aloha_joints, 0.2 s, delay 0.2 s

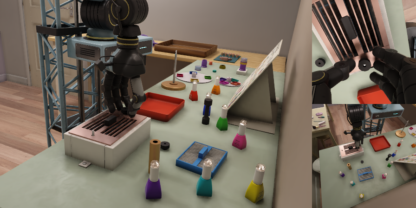R joints 83 36 54 129 -49 40 -158, 439 -306 93, -1 0 -100, -96 26 1, 36, tips 0 -30 175, 30 25 177, 0 30 178, -30 25 177. Torso joints 484. Camera 921 -913 407, -49 79 -36, 84 54 6
[1.455, 0.631, 0.937, 2.252, -0.861, 0.690, -2.761, 0.24, 0.000, -0.030, 0.175, 0.030, 0.025, 0.177, 0.000, 0.030, 0.178, -0.030, 0.025, 0.177, 0.484]

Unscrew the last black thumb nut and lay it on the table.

[1.376, 0.570, 0.825, 2.252, -0.739, 0.630, -2.314, 0.23, 0.000, -0.030, 0.176, 0.030, 0.027, 0.177, 0.000, 0.028, 0.178, -0.030, 0.027, 0.178, 0.483]
